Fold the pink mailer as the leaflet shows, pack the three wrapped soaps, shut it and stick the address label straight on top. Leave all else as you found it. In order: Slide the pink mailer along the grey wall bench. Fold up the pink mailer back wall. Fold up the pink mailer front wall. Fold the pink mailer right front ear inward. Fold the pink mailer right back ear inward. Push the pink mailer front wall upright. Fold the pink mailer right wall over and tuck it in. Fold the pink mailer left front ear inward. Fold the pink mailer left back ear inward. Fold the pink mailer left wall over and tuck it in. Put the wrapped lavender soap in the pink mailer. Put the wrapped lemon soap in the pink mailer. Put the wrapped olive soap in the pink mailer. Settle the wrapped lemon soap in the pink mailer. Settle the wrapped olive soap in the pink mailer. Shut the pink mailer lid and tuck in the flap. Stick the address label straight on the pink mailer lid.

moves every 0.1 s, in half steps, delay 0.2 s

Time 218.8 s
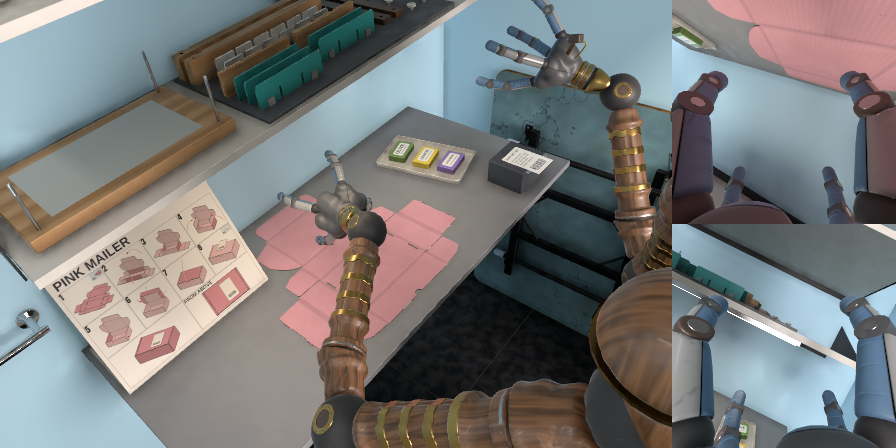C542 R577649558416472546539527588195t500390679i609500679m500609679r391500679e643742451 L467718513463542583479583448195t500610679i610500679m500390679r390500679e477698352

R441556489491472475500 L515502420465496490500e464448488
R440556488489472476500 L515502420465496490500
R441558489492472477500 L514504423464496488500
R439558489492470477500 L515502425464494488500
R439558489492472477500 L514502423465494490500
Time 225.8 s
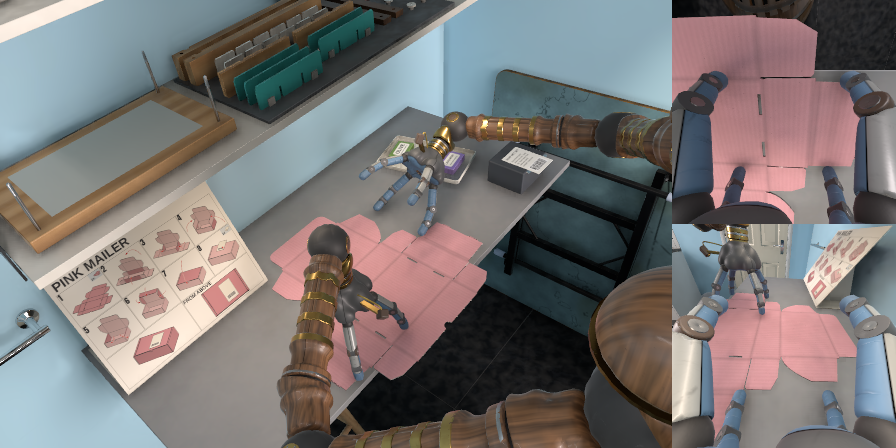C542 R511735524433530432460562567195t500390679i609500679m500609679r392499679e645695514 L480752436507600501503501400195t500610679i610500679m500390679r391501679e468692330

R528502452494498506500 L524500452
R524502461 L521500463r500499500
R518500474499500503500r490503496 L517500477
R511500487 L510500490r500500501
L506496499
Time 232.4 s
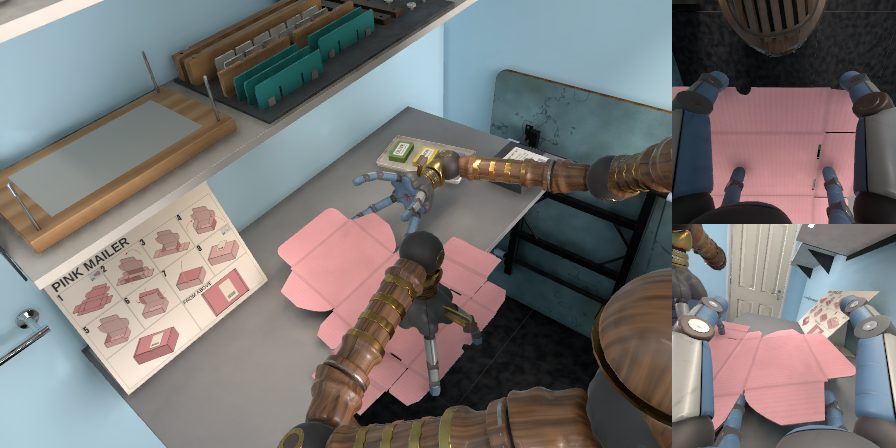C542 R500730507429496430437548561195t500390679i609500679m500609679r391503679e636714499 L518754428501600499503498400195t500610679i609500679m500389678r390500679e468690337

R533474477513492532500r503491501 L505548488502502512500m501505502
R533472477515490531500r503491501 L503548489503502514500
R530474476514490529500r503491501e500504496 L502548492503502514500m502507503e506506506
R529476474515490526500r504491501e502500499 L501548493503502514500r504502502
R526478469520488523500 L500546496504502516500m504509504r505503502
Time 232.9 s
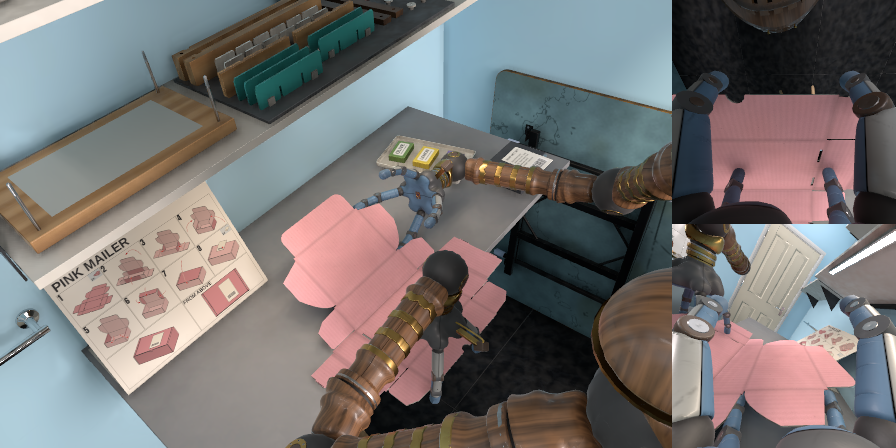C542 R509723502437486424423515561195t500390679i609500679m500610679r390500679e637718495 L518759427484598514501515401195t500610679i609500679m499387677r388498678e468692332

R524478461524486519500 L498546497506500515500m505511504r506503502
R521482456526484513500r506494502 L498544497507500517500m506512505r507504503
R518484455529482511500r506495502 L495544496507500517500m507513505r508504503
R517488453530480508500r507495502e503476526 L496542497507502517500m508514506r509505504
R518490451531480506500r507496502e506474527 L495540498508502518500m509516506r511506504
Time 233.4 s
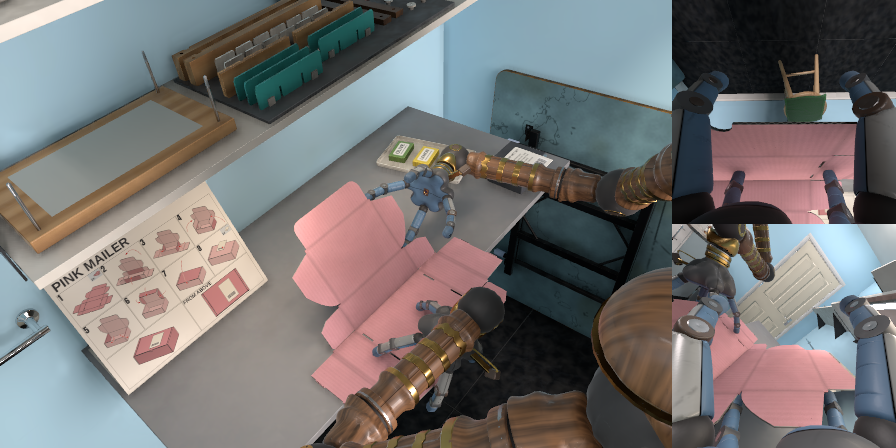C542 R516718493448493415416485553195t500390679i609500679m500610679r389498678e639717496 L518765427464587533495533406195t500610679i609500679m496385677r386498677e470695331

R518492451531482503500r507496503e505474525 L496540500510500517500m510517506r511507504
R518496451531482503500r507497503e504476523 L496536500509500516500m511519507r512507504
R520498454530480504500e501476522 L498528497500500509500m512520507r513508505
R521502456530480504500r507498503e500478521 L500522496m513521507r514509505
R523504455530480504500e502478520 Lm514523507r515509505
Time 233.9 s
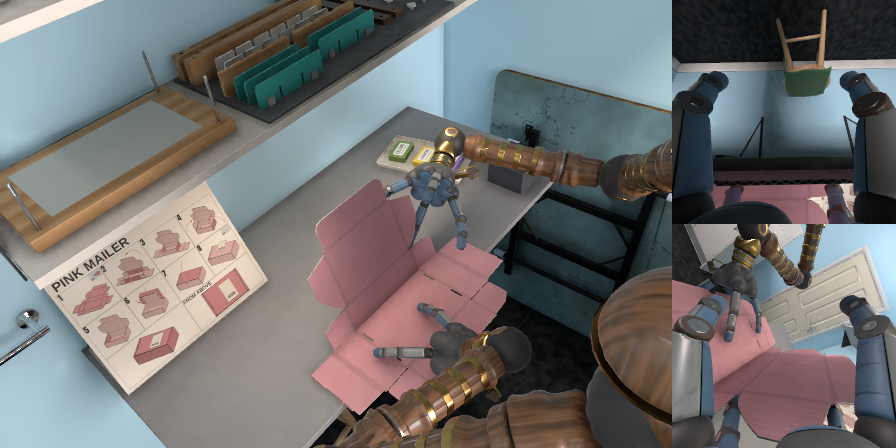C542 R521717482462519410411465530195t500390679i609500679m500610679r389498679e642711502 L516770429448571548486549414195t500610679i609500679m495384676r386497677e472699332

R524506457530480504500e502478520 Lm514524507r515510505
R525508458530480504500r507498502e502478520 Lm515525507r516511505
R526512460531480506500e503478517 Lm516526507r517511505
R530518463529480507500r507499502e505482513 Lm517527507
R532520464527480508500e508484509 Lm518527507r518511505
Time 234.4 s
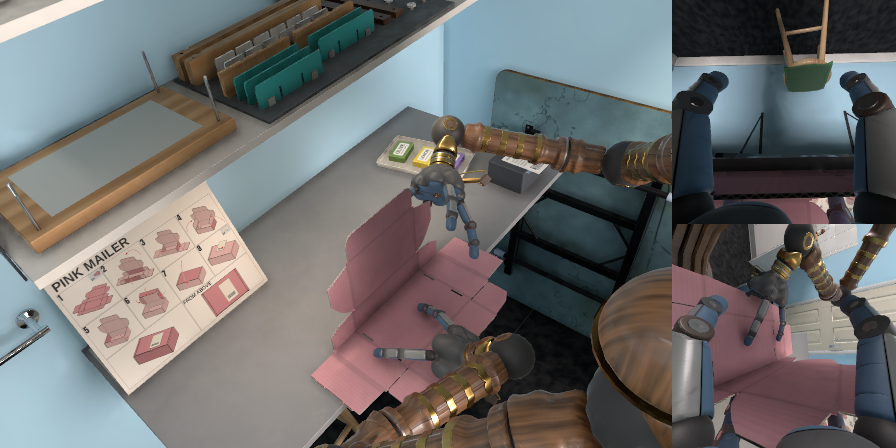C542 R528720472475545414411455502195t500390679i609500679m500610679r390498679e645705507 L516770429447570549486549414195t500610679i609500679m496385677r387498677e472699332

R534522467528480509500 Lm518528507r518511505
R535524469528478509500r506499502 Lm518529508r518512506
R536528470529478507500r506499502 Lm518530508
R537532472529478507500 Lm519531508r519512506
R537538472528478509500 Lr519513505
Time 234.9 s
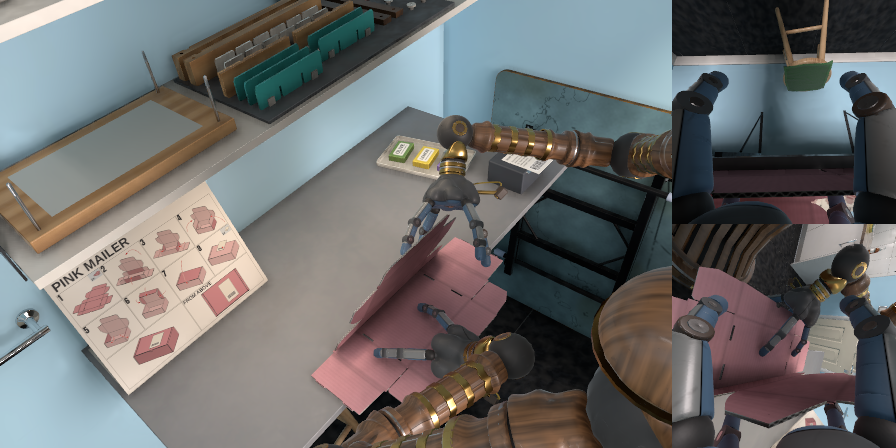C542 R537726464485566426418450472195t500390679i609500679m500610679r391500679e649702508 L515770429447570549486549414195t500610679i609500679m498386677r388498678e473698332

R535538473527480508500 Lm519532508r519513505
R522524483517488502500r505498502 Lm519533508r519513505
Lm520533507r520513505
Rr509496503 Lm520534507
Lr520513505
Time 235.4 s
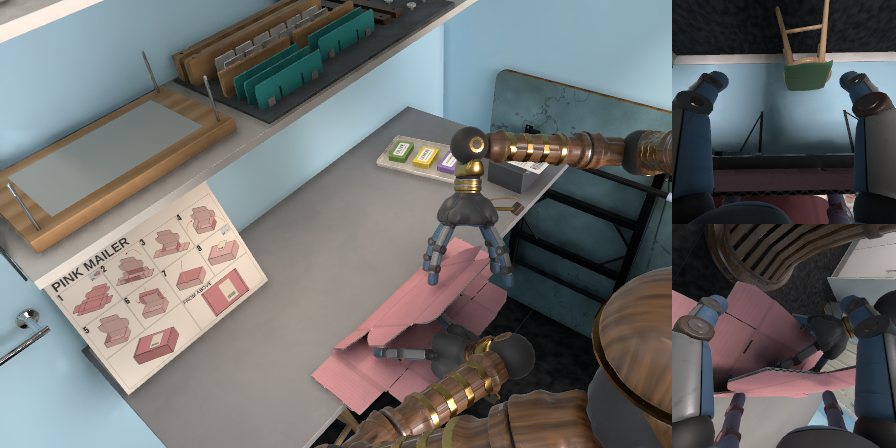C542 R544734460489580441428453449195t500390679i609500679m500610679r388502678e653701508 L515769429447569549486550414195t500610679i609500679m499387678r389499678e472698332

Rr510495503 Lm520535507
Lr520513505
Rr510494504 Lm520536507
Rr511494504
R501500497495502496500 Lm520537507r520514505
R487484505483510491500r512493504
R472468516473518488500 Lm520538507
R464464522467520486500e472502507 L504524491r521513505
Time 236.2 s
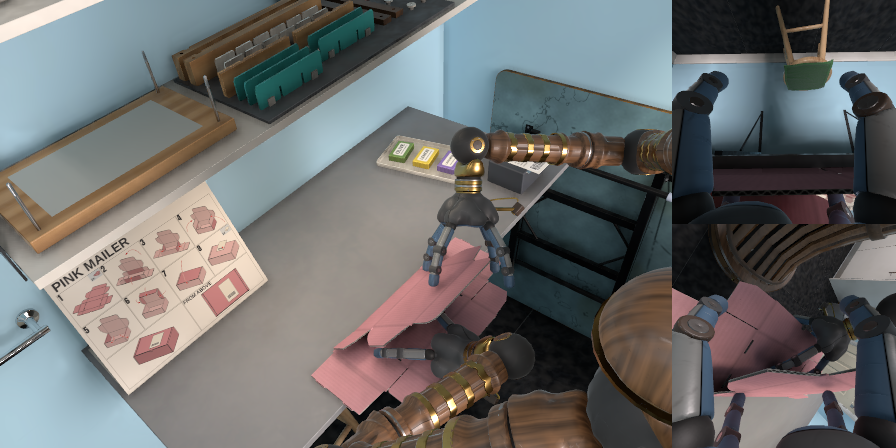C542 R544734460489579440428452450195t500390679i609500679m500610679r389501678e652701508 L515769429447569549486550415195t500610679i609500679m500388678r390500679e472698332

R463466523467522486500 L504522491483500491500m520538507
R463470523467524486500r503499501 L508514489474500482500m520539507r521513505
R464472522468522488500r500500501 L508506486464500472500e490484503
R465476524468522488500r499501500 L508502486460500465500e489480504
R466480526468522488500r498502500 L508502489458500466500
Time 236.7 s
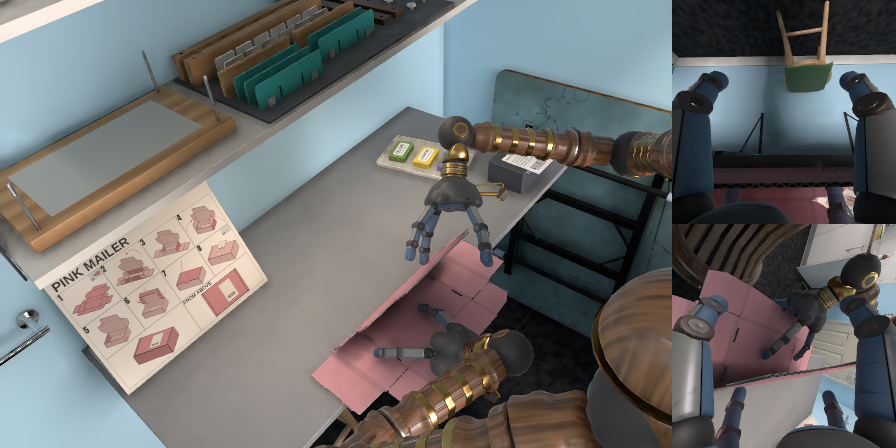C542 R535724466484561422415451479195t500390679i609500679m500610679r397496681e647703508 L516768429451575545489546412195t500610679i609500679m500389678r390501679e471697331

R470484528469520490500r498503499 L506502490458500466500m518539506
R471486530467520491500r497503499 L506502490457500464500
R474488531467520494500r497502499 L504502491456498463500r519510505
R475492533467518494500r498501499e489518485 L502502492454500464500m515537506r518509504
R478496535467518494500r498500499e490516487 L502504492455500465500
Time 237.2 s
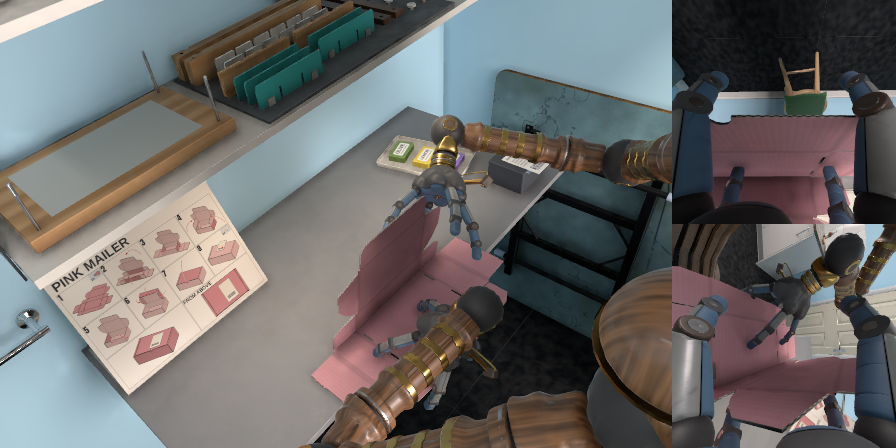C542 R526719474473538412410458510195t500390679i609500679m500610679r393500680e643708504 L517761428472593526498526404195t500610679i610501679m503391679r392503679e468693331

R480498539467518494500 L501504493454500464500i499498501m513536507r516507505
R483500539467518494500 L500504496454500464500i498497501r515506504
R486502540468518493500 L500504496457500464500i497496501m511535506r514506504
R492502543474518494500 L503514494465500474500i496495502m510534506r512504504
R501502543484518495500t500503500i497500500m500497500r503500500 Li495495503m509533506r511503504
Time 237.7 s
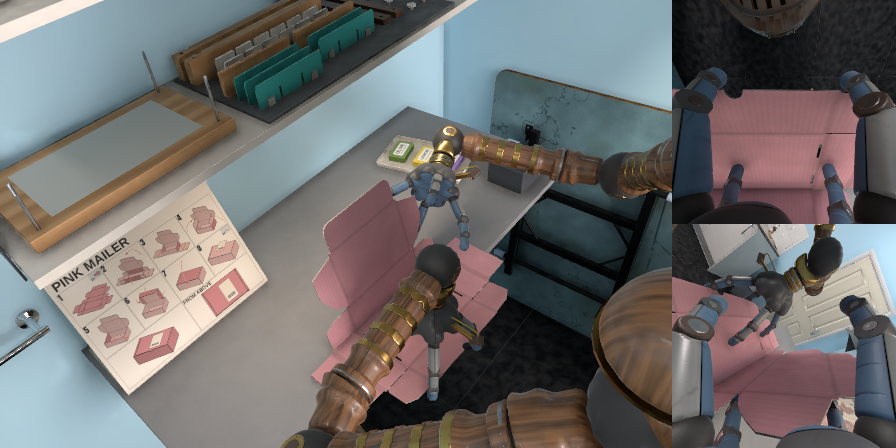C542 R520717484459511409411472536195t500390679i609500679m500610679r390500679e641713500 L517755428495600504502504400195t500610679i613503677m506393680r395504680e467690336

R522500543502520495500t500509500i492500500m500492500r508500500e540500494 Lt500499500i494494503m509532506r510503503
R538498543519522494500t500512500i488500500m500488500r512500500e564490499 Li493494503m508531506r509502503
R547496531530520497500t500510500i489500500m500489500r511500500e571490492 Li493493502m507531506r508501502
R547500515533516502500t500507500i489500500m500489500r511500500e568496482 L506528490i492493502m506530506r508500502
R548502503535514505500t500505500i489500500m500489500r511500500 Lm505530506r507499502
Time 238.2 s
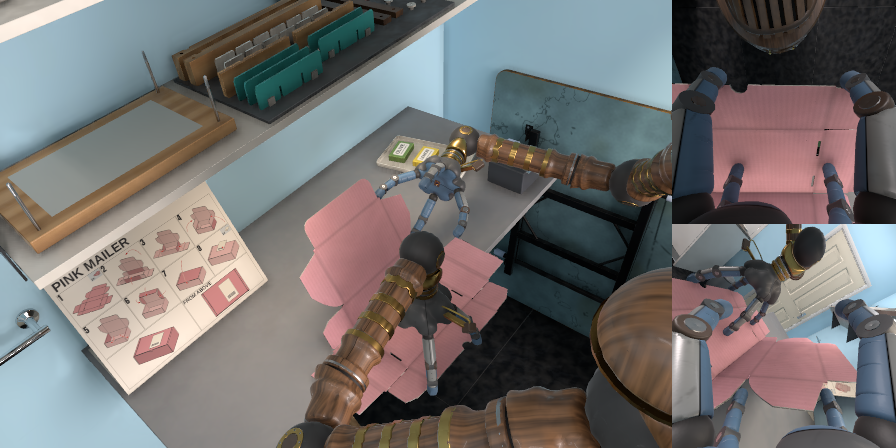C542 R524718497443513419419476553178t500401679i599500679m500599679r401500679e653714496 L517753428500600500503500400195t500610679i612502678m506393680r394504681e468690337

R549504498535512505500t500505500i489500500m500489500r511500500 Li493493502m504529506r507499502
R548504496537510504500t500506500i489500500m500489500r511500500 Li493493502m503529506r507498502
R545504495534508504500t500508500i489500500m500489500r511500500 Li493493502m502529506r507498502
R528502496520506503500t500508500i489500500m500489500r511500500 L502526492478500489500i493493502r507497502
R508500498t500509500i489500500m500489500r511500500 Lm502529507r507497502
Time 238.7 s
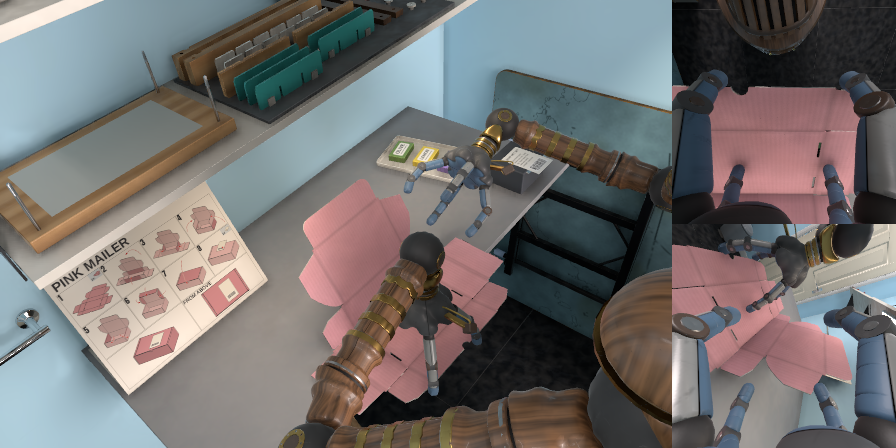C542 R537719498433535435427454551151t500411679i582500679m500582679r418500679e671715487 L517754428500600499502499400195t500609679i610501679m503392679r392503679e468690337

R497500499500498500500t500509500i489500500m500488500r512500500 Lm502529507r507496502
Rt500509500i488500500m500488500r512500500
Rt500509500i488500500m500488500r512500500 Lm501528507r507496503
Rt500509500i488500500m500488500r512500500 Lr507495503
Rt500511500i488500500m500488500r512500500 Lm500528507
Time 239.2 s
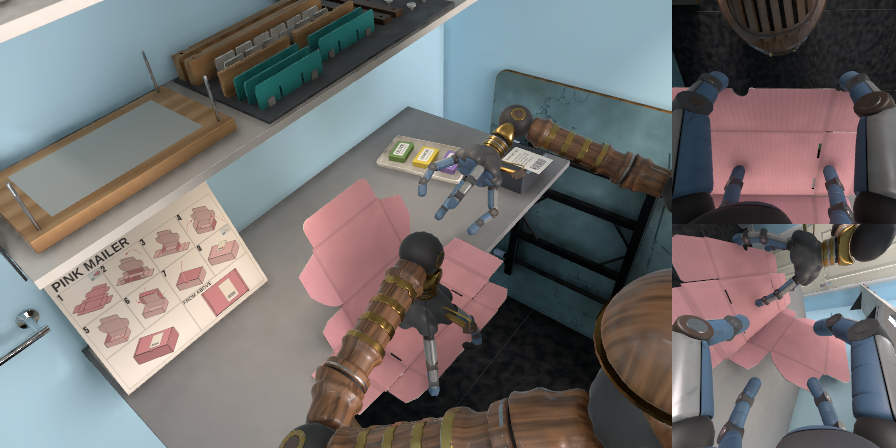C542 R539720499432537437428451549119t500426679i564500679m500564679r436500679e672716486 L517754428501600499502499400195t500609679i609500679m502391679r391502679e468690336

R500500500t500512500i494500500m500494500r506500500 Li495494502r507495503
R500502500t500512500i495500500m500495500r505500500 Lm500528507r507495503
Rt500512500 Lr507494503
Rt500505498i489500497m500489497r511500497 Li496495502
Rt500502500i499500500m500499500r501500500 Lm500527507
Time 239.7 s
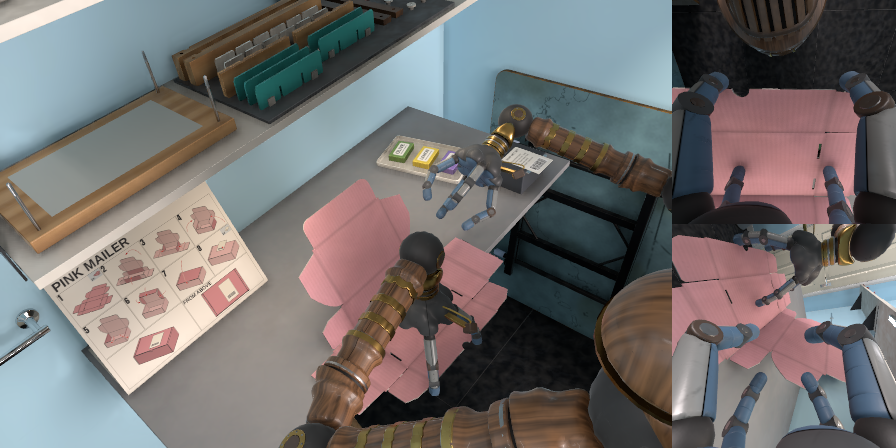C542 R540720499432537437428451549088t500444679i552500679m500551679r448500679e672716486 L518753427501600499502499400195t500609679i609499679m501391679r390502679e468690337

Rt500502500i501500500 Lm499527507r508494502
Rm500504501 Li496495501
R497500499 L497528495r507493502
R496500500 L495526496 B498500499
R491500500 L491526496i497496500m498527507 B497501498
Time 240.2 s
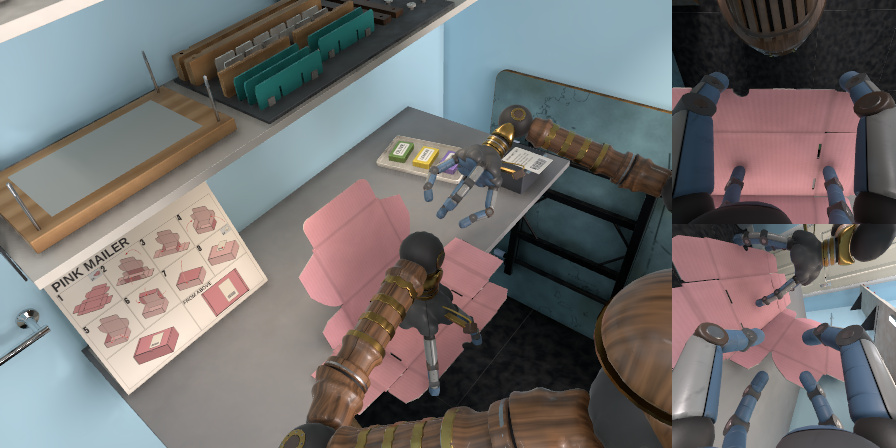C542 R540720499432537437428451549080t500450679i549500679m500549679r451500679e671716486 L518754427501600499502499400195t500609679i609499680m501391679r390501679e468690337

R489498501e494492515 L489526497e504496528 B496501498
R488498502 L487526498479498491500e503496530 B495501497
R484500504500498500500 L486526499i497497501 B493502496
R481498506 L484528500m498526506 B492502496
R476498507502498499500 L480528502479496491500i498497501 B491502496
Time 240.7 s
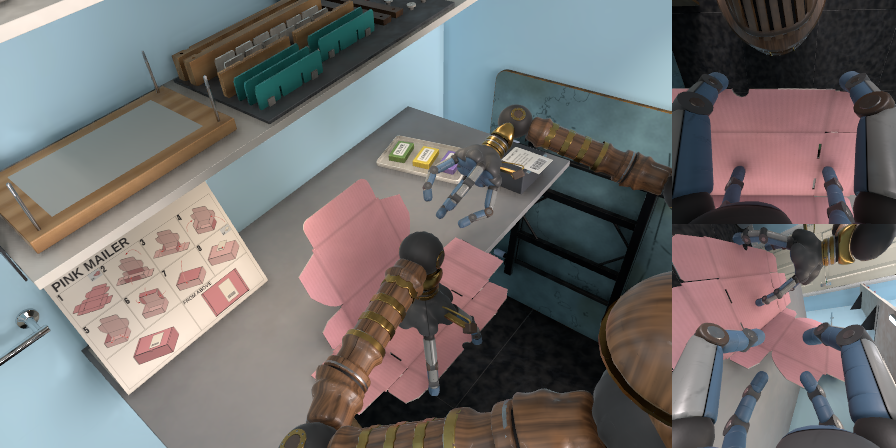C542 R540720499431537438428451549080t500450679i549500679m500550679r450500679e673714486 L518753427501600499502499400195t500609679i609499679m501391679r390500679e468689336

R473500506 L478528501i502502499 B490502495
R470500508500498500500 L477528499480498493500i503504499m497525506 B489503494
R468498509 L475528500480498493500m496525506 B489504493
R466498510500498500500 L473528501m495525506 B488504493
R465500511501498502500 L470528503479498491500r507495502 B486503492
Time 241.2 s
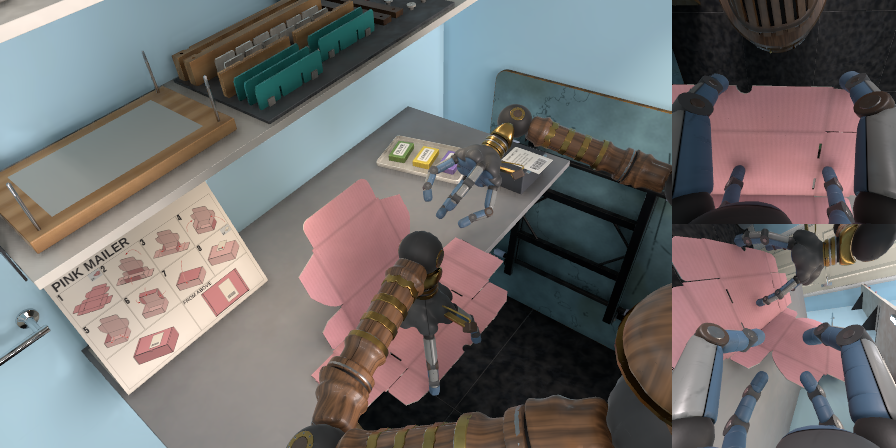C542 R539720499432538437428451549080t500450679i549500679m500550679r450500679e672712487 L518753428501600499503499400195t500609679i609499679m502391679r390499679e471688334

R463500512501498502500e467484528 L468528504481496490500m495525507 B485503492
R463500512500498500500 L470528503m494524507 B485504492
R461500513500496500500 L468528504480496493500 B485504492
R458500512 L465528503480496493500 B485504491
R458500512502498499500 L465528503480496493500m494523506e503490533 B484504491
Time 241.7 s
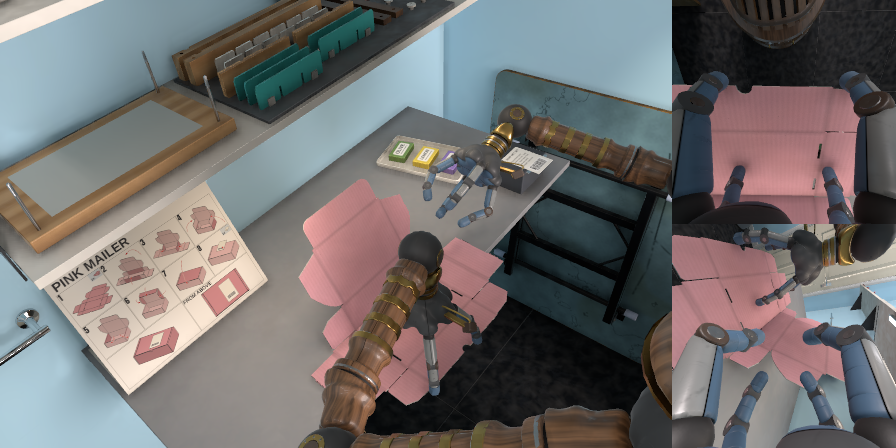C542 R539720499432537437428451549080t500450679i549500679m500550679r450500679e673709486 L518753428502600499502499400195t500609679i609500679m501391679r390499678e476687332

R459500514502498499500 L466528505480496493500m493523506 B484504491
R458498512500498500500 L464528506480496493500r507496503 B484504491
R457498513500498500500 L464528504480494493500 B484505491
R457500513500496500500e457480526 L464528504m493522506 B484505491
R458500512e459478525 L465528503480496493500 B484504491
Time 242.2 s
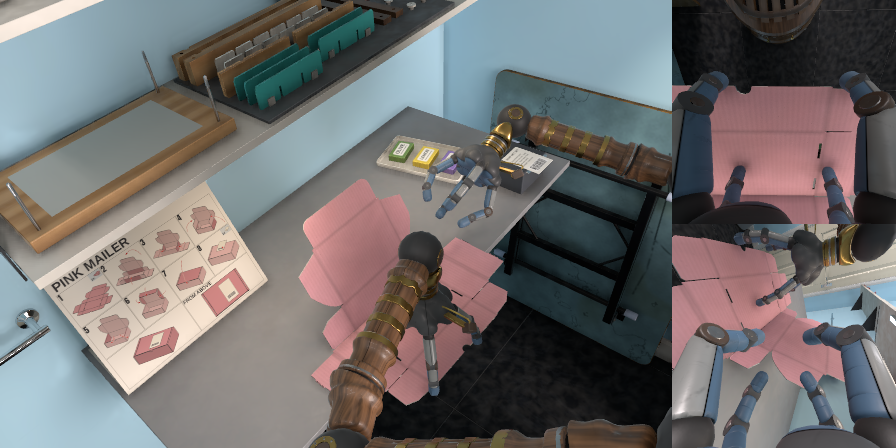C542 R539720499432538437428451549080t500450679i549500679m500550679r450500679e672705484 L517753428502600499502499400195t500609679i609500679m501392680r391499679e480685331

R461500513500498500500e461482520 L465528503480494493500r506497502 B484503492
R461498513e460484518 L468528504482494492500m492522505 B485504492
R462500510503498501500 L470528503 B486504492
R464500509502498499500 L469528502480494493500m492521505r506497502 B487504492
R466500510500498500500 L469528502 B487503493
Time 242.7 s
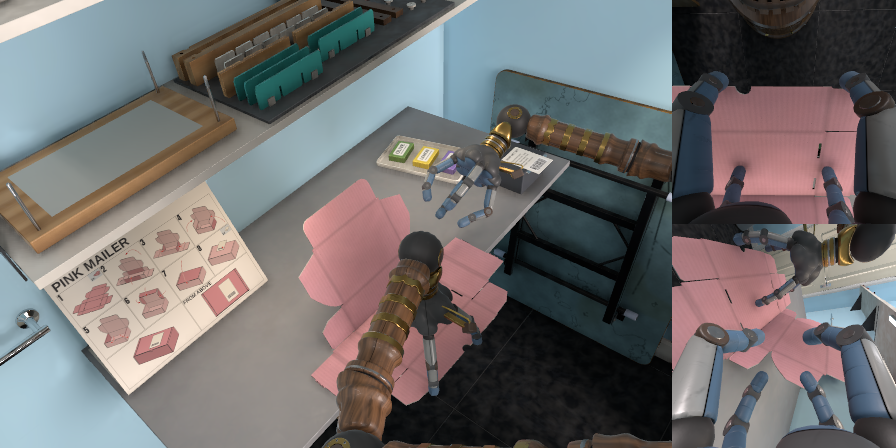C542 R539720499432537437428451549080t500450679i549500679m500550679r450500679e671699482 L518753428502600499501499400195t500609679i609500679m500391679r390500679e484683329

R469500510500498500500 L470528501480494493500 B488503493
R470500508500498500500 L475528500 B489503494
R472498507 L477528499m492520506 B490503495
R476500507 L478528498480494493500 B491502495
R480500505502498499500 L480528497 B492502495
